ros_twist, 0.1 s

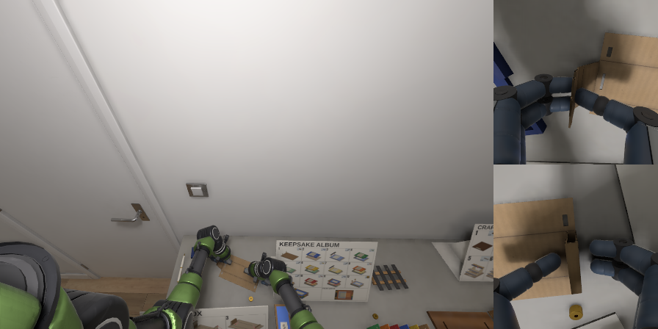R 436 23 5, 6 -7 -100, -15 -99 6, 29, tips 0 -24 130, 12 22 131, -12 22 131. L 468 230 34, 3 18 -98, -16 -97 -19, 0, tips 0 6 128, 12 -9 130, -12 -9 130. Base. Camera 114 17 1043, 72 15 -67, 20 -98 0

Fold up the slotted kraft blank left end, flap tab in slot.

right_twist: {linear: {x: 0.000, y: 0.000, z: 0.000}, angular: {x: 0.00, y: 0.00, z: 0.00}}
right_gripper: {position: 0.034}
right_thumb: {thumb_x: 0.000, thumb_y: 0.000, thumb_z: 0.000}
right_index: {index_x: 0.000, index_y: 0.000, index_z: 0.000}
right_middle: {middle_x: 0.000, middle_y: 0.000, middle_z: 0.000}
left_twist: {linear: {x: 0.004, y: 0.022, z: -0.030}, angular: {x: -0.64, y: 0.08, z: -0.01}}
left_gripper: {position: 0.000}
left_thumb: {thumb_x: 0.000, thumb_y: 0.020, thumb_z: 0.005}
left_index: {index_x: 0.000, index_y: -0.020, index_z: 0.005}
left_middle: {middle_x: 0.000, middle_y: -0.020, middle_z: 0.005}
cmd_vel: {linear: {x: 0.000, y: 0.000}, angular: {z: 0.00}}
